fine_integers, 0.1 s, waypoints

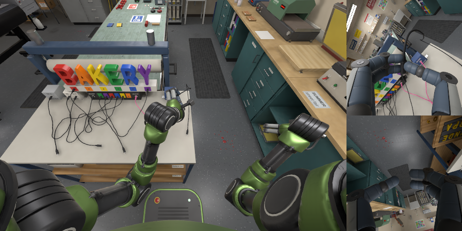R 423 -487 155, 49 12 -86, 11 98 19, 18, tips 0 -18 130, 12 17 130, -12 17 130. L 530 -21 298, 97 -10 -23, -25 -51 -82, 2, tips 0 8 125, 12 -10 130, -12 -11 130. Base. Head 0 55. Camera 105 -2 740, 57 0 -82, 0 -100 0
42291,-48690,15475,2067,26208,2164,1765,0,-1786,12956,1152,1686,13020,-1152,1692,13003,53020,-2066,29803,-17912,11158,-15027,155,0,804,12491,1151,-1005,12962,-1152,-1118,13046,0,0,0,-13,9597

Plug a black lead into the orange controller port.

42287,-48614,15526,2075,26282,2143,1800,0,-1804,12941,1152,1763,13032,-1152,1761,13021,54047,-2170,32022,-13256,12914,-14659,0,0,-786,11358,1151,467,11971,-1152,553,11926,1,-19,-3,-7,9600
